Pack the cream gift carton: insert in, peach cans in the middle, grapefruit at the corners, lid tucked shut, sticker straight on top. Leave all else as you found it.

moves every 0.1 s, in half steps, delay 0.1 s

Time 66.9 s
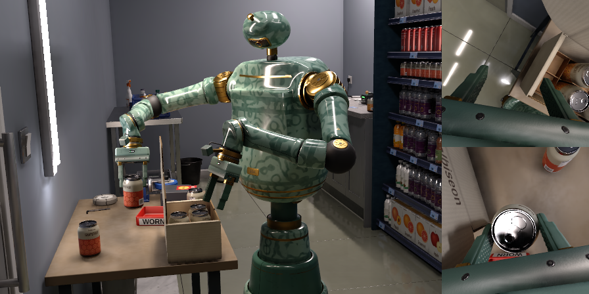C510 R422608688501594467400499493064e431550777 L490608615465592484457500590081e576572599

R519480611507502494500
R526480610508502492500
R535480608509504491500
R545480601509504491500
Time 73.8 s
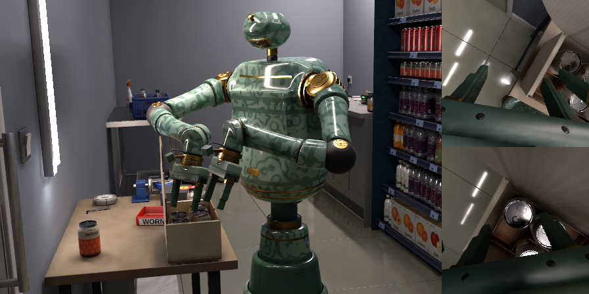C510 R467613643480594473423502564075e440552721 L491608614465592484457500590081e576573599

R503484606508506486500
R497492610511506490500
R494496613512506492500
R489496613512506492500
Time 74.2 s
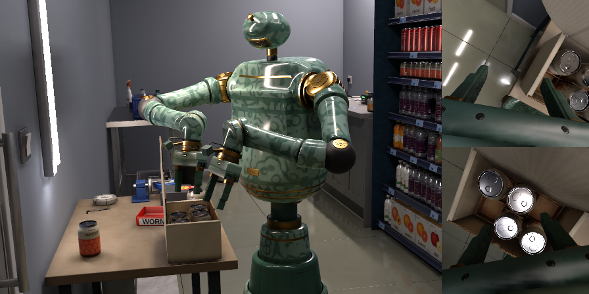C510 R467609669488597480427505568075e432548738 L491608615465592484457500590081e576573599

R483496613512506492500
R477498610511506494500
R473498610511506496500
R467498610511506496500
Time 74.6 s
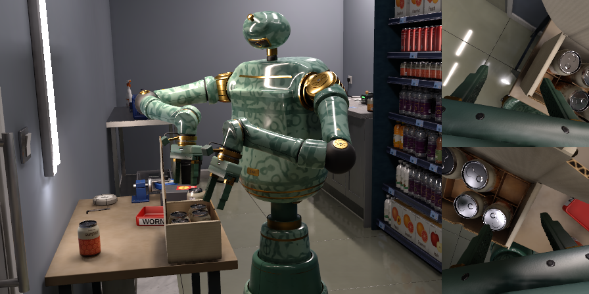C510 R463609689491599486430504571075e428545759 L490608615465592484457500590081e576573599

R459498607512508499500
R450498603511510500500
R443498595510510502500
R431498586509510504500
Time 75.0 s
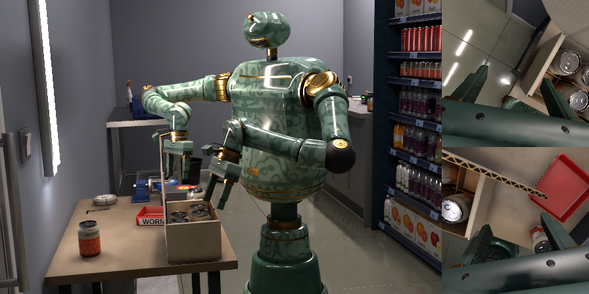C510 R454608712492599493434500575075e431542784 L490608615465592484457500590081e576573599

R417498573508514506500
R403498547505516509500
R394498523501516512500
R394498492499518513500
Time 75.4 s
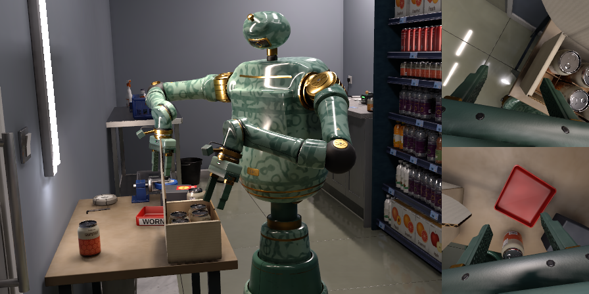C510 R435608725487599498442494582075e436540797 L491608615465592484457500590081e576573599

R396498463496520514500
R409500440494518515500
R419500422491518516500
R434500412489518515500
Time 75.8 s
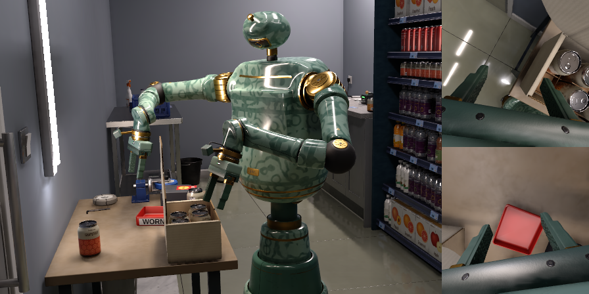C510 R413607716477597497455492589075e432541786 L490608615465592483457500590081e576573599

R447502402488518512500e478506411
R460504397489518510500
R473502403489516510500
R487502422490512509500
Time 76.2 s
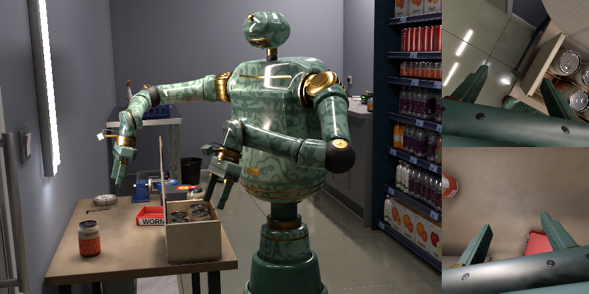C510 R402608695469595494468496595075e428543767 L490608615465592483457500590081e575573599

R497502444491508505500
R500502471
hold
hold
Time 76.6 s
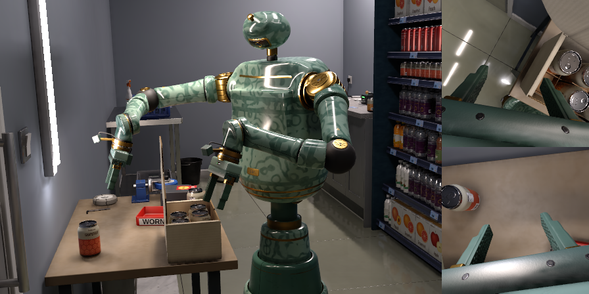C510 R401608686466594492473499596075e428544761 L490608615465592484457500590081e575573599

hold
B500501498
B498502493
B497505486
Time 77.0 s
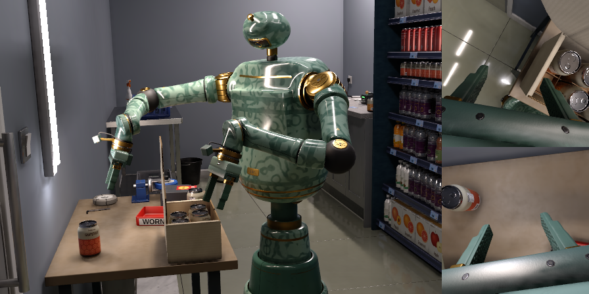C510 R401609687466594492475499597075e429544762 L490608615465592484458500591081e575573598

B495508480
B494510473
B492512467
B491515460
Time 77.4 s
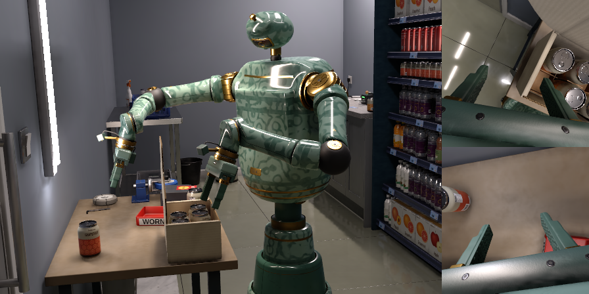C510 R404609699465594495483499599075e437544770 L486608619464592487466500594081e570573595

B490517454
B489519448
B488521443
B487523439
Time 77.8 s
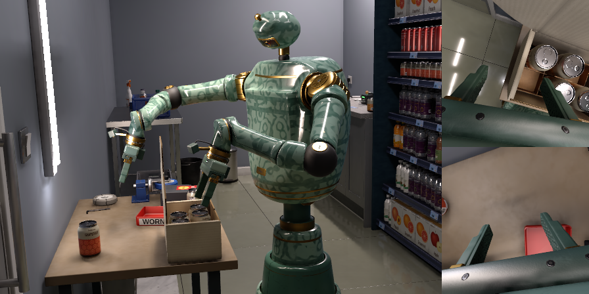C510 R410608717465594500497499600075e455544783 L480608627462592492480500598081e559573590

B486525435
B485526430
B484527427
B484529424
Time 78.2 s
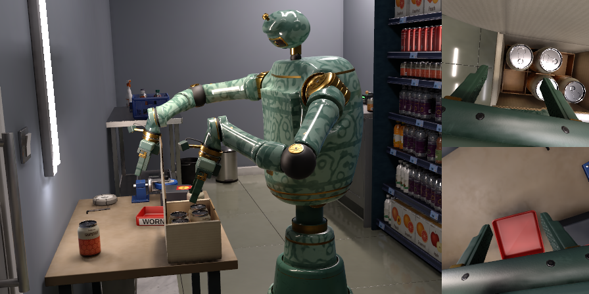C510 R425608742465594507518499598075e482544797 L474608639461592501501500600081e543573587

B483530421
B483530419
B483531418
B483531417
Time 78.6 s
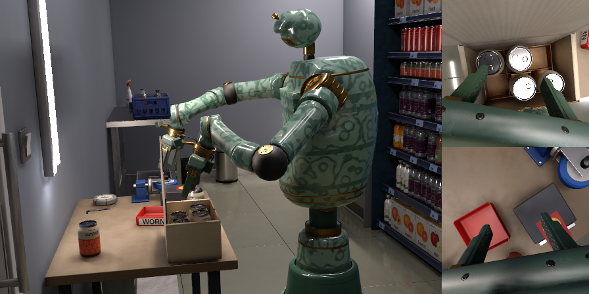C510 R448608766468594515542499591075e517544806 L470608654463592510526500597081e524573587

B483531417
B483532417
B483532417
B483530420
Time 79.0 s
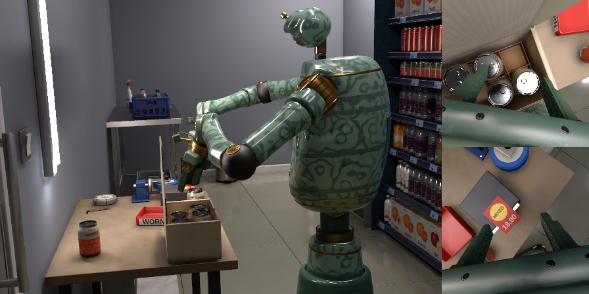C510 R477608785473594523564499577075e554544805 L469608671466592519549500587081e505573592

B483529421
B484529422
B484528426
B485526431
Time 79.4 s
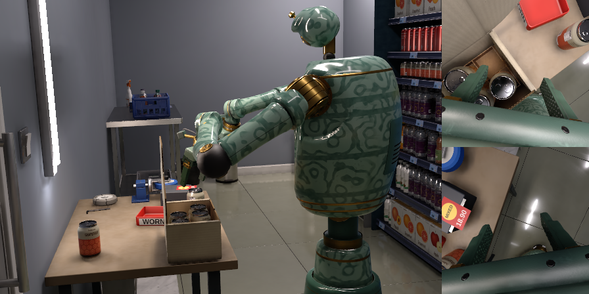C510 R507608795479594529580499560075e587544797 L473608685472592527568500573081e489573600

B486525435
B487523439
B488521444
B489519448
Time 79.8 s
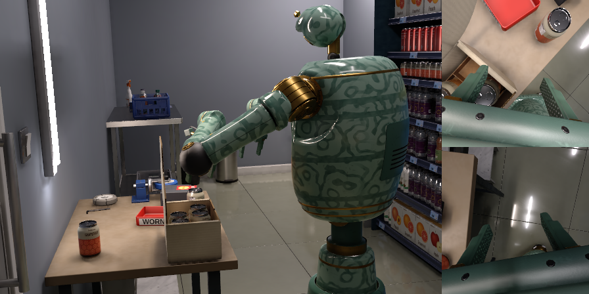C510 R532608797485594532590499544075e611544784 L478608696478592531581500559081e478573610

B490517455
B491515460
B492512467
B494510473
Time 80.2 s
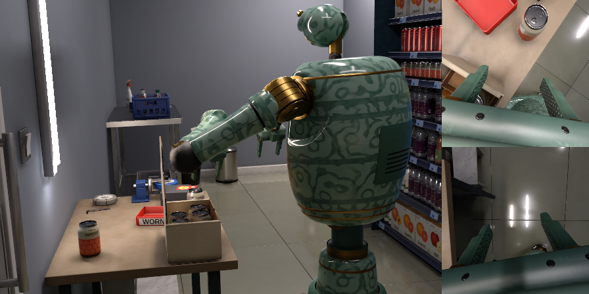C510 R549608796489594534595499532075e626544773 L483608703482592534588500548081e472573617

B496507480
B497505486
B498502493
hold
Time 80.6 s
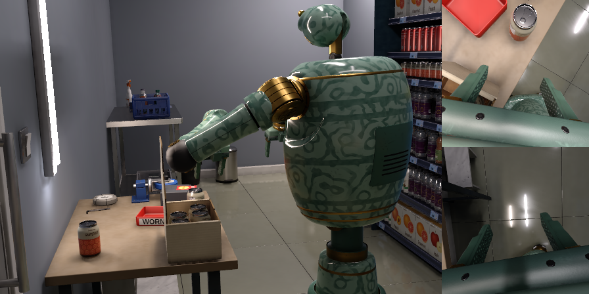C510 R555608795491594534596499528075e631544769 L485608705483592535590500544081e470573620

hold
hold
hold
hold
hold
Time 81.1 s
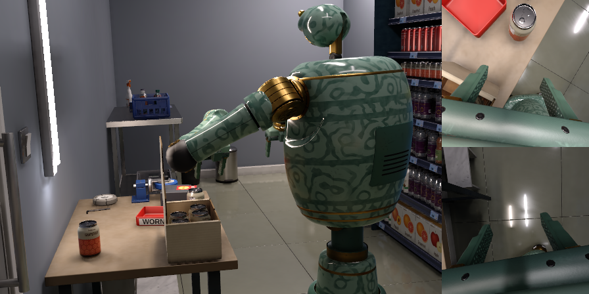C510 R555608795491594534596499528075e631544769 L485608705483592535590500544081e470573620

hold
R500494500 L500494500
R501480498e502496495 L501480498e496470498
R501464498e504486491 L501464498e495446496
R503452499e502474490 L501452498e497438497
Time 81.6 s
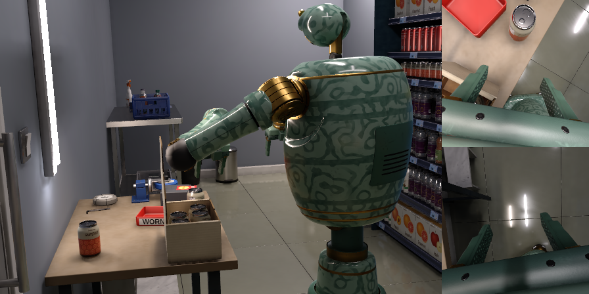C510 R555605796491594534596499528075e631542768 L485605705483592535590500544081e469566620

R501446498e503468493 L503446499e496438498
R500450500e501468492 L500450500500500500500e498442499
R500456500e501468492 L500456500e499446497
R500458500e501470494 L501458498e501450498
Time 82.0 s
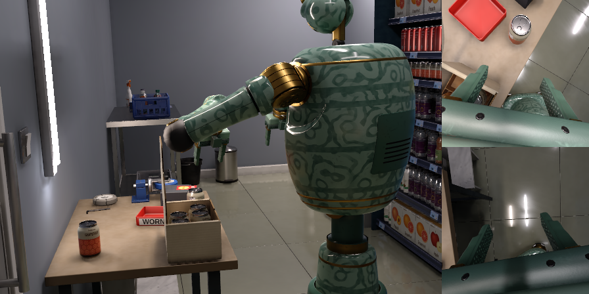C510 R555594795491594534596499528075e631535767 L485594705483592535590500544081e469553620

R500460500e501472494 L501460498e501454498
R500464500e501474494 L500462500e501456498
R500464500e501476494 L500464500e501456498
R501474498e500482491 L500474500e503460497
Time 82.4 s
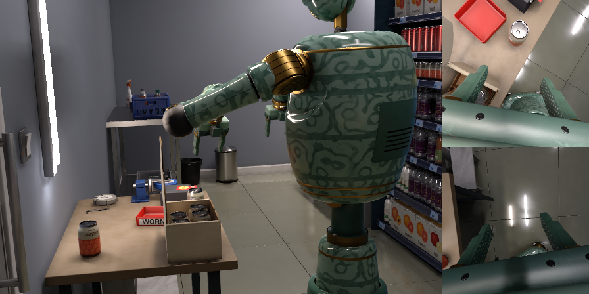C510 R555586796491594534596499528075e631529765 L485585705483592535590500544081e469543619

Re499492493 Le503472497
hold
hold
hold
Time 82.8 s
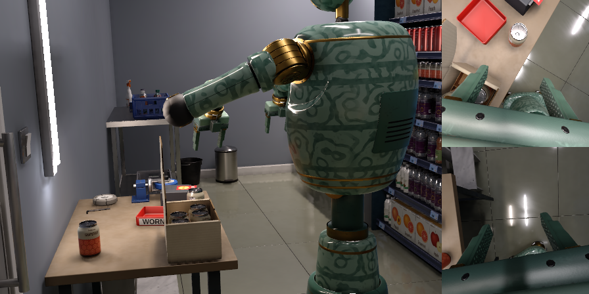C510 R555584795491594534596499528075e631529764 L485583705483592535590500544081e469540619

hold
hold
B503507503
B509518509
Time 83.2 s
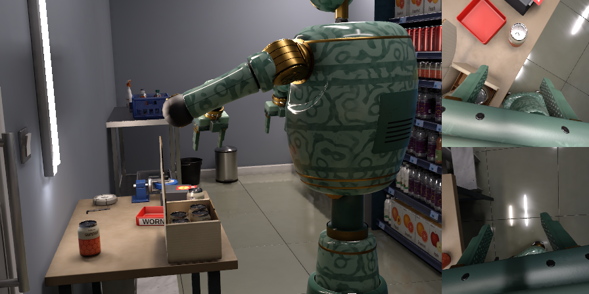C510 R555584795491594534596499528075e630528764 L485583705483592535590500544081e468540618

B514528513
B516532515
R495498498 B513528513
B508517508
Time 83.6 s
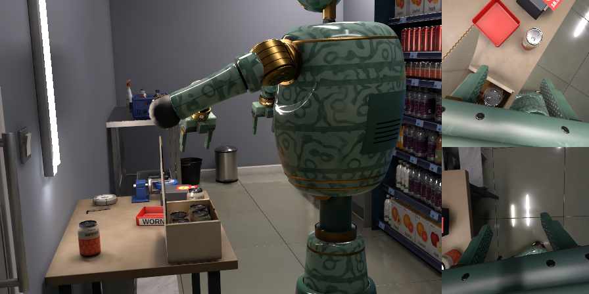C510 R535584790490594534595499532075e611528762 L468583698482592534588500548081e456540610

hold
hold
hold
hold
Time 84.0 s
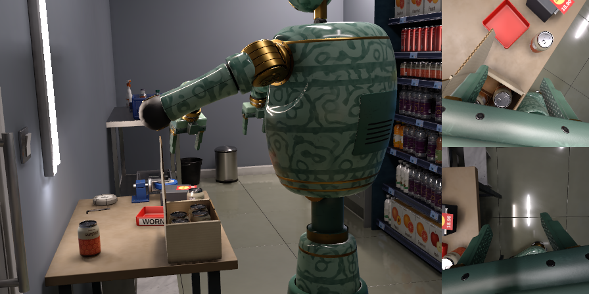C510 R533583790489594534595499532075e609528762 L467583696481592534588500548081e455540609

hold
hold
hold
hold
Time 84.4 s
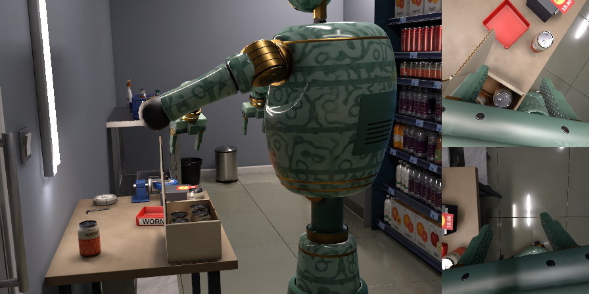C510 R532583789489594534595499532075e609528762 L466583696481592534587500548081e455540609

hold
hold
L493504521500498500500
L482508545500496500500
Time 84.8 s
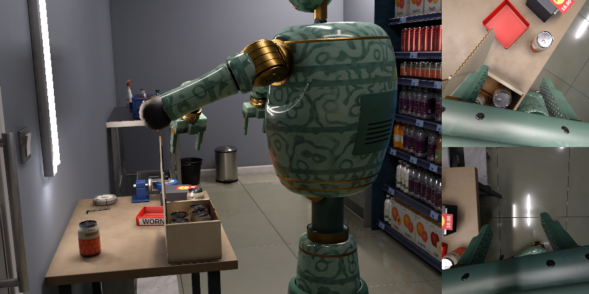C510 R532583789489594534595499532075e609528762 L466583697481592534587500549081e455540611

L460514561498494499500
L436516566498490499503
L418518556498488499500
L406518539497488497500
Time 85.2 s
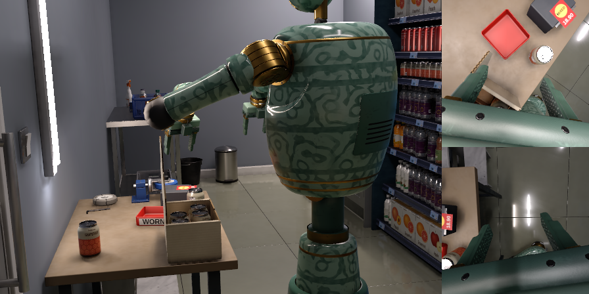C510 R532583790489594534595499532075e609528762 L455587710481593531584499554084e457541623

L399518521497486497500
L395522506497486497500
L396526487499484497500
L399528471498482499503
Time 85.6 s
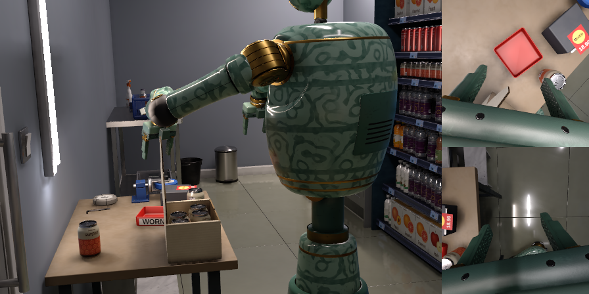C510 R532583790489594534595499532075e609528762 L434592714482595527578498562084e458540628

L406530452496482498500
L414532438496482498500
L427536424497482501500
L438536413497480501500
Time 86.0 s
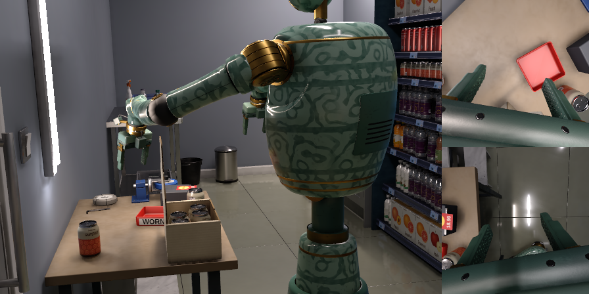C510 R532583790489594534595499532075e609528762 L414600703480596521569498572087e458541625

L452536406497480501500
L462534404499482502500
L472534400499484502500
L479532399499484502500
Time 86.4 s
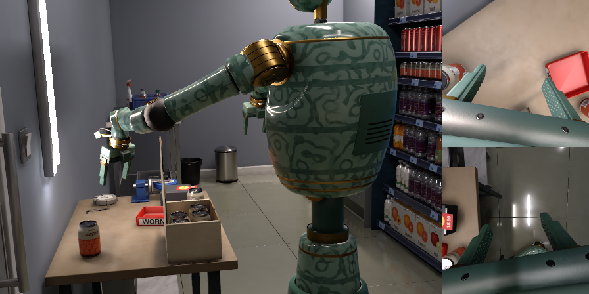C510 R532583790489594534595499532075e609528762 L404608682477596517558500581087e456543611

L484532397500482504500
L489530397500482504500
L491528393501484503500
L492524396502484501500e505480424
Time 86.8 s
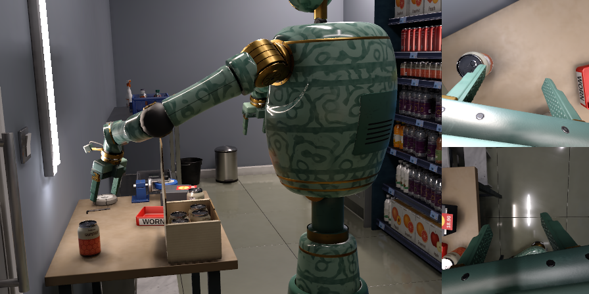C510 R532583790489594534595499532075e609528762 L401615657472595513546501589087e457543593

L492522396502484501500
L490518404503484503500
L488512423503486503500
L489506445502490501500
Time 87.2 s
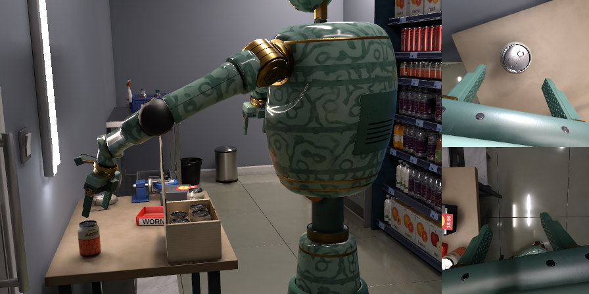C510 R532583789489594534595499532075e609528762 L399619638468594512536501593087e459539579

L495502472
L499500493
hold
hold
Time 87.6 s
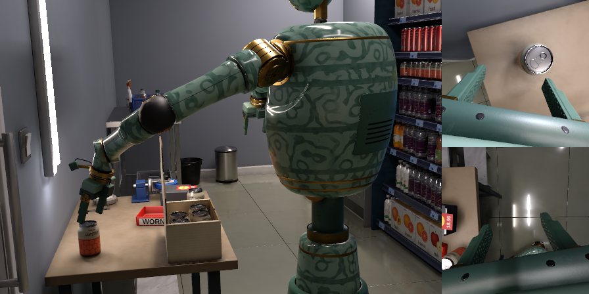C510 R532583790489594534595499532075e609528762 L398620633468594511533500594087e459538578

hold
hold
hold
L500500500
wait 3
L501500522
L499504546
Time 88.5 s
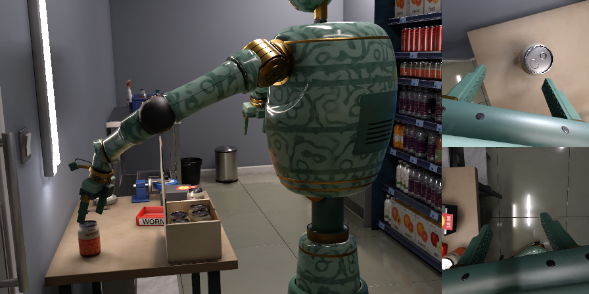C510 R532583789489594534595499532075e609528762 L398620634468594511533500594087e459539579

L491526551
L482548545
L481558529
L482558512
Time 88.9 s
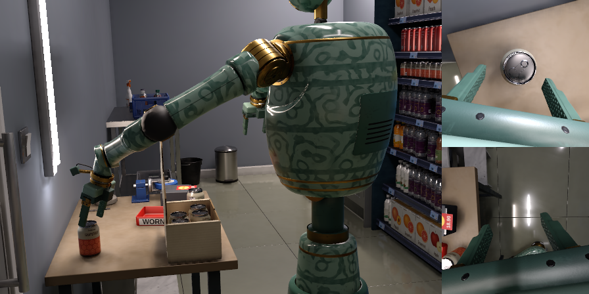C510 R532583790489594534595499532075e609528762 L394629644469594511533500594087e459547592

L485544504499500502500
L490526502
L496512500
L498504499
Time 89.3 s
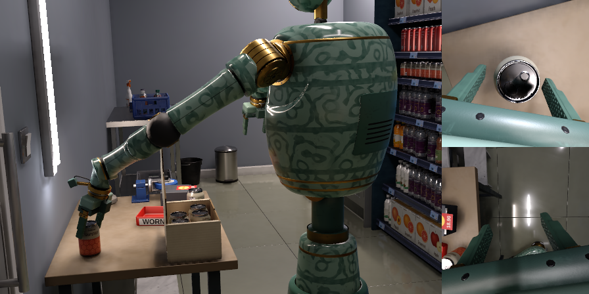C510 R532583790489594534595499532075e609528762 L392636645468594511533500594087e460551599

hold
L500498500500500500460
L500498500500500500460
L501500498500500500460
L501500498500500500460
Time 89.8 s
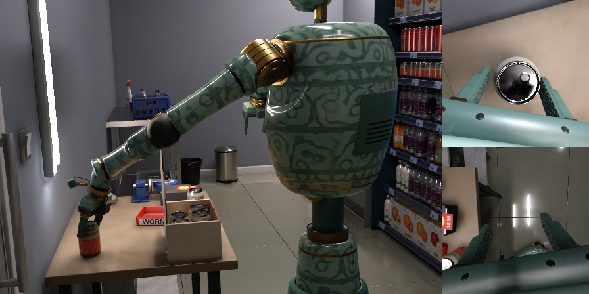C510 R532583790489594534595499532075e609528762 L392636645468594511533500594063e460551600

L501500498500500500490
L501500498500500500490
L501500498500500500490
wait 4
L501476498
L501450503
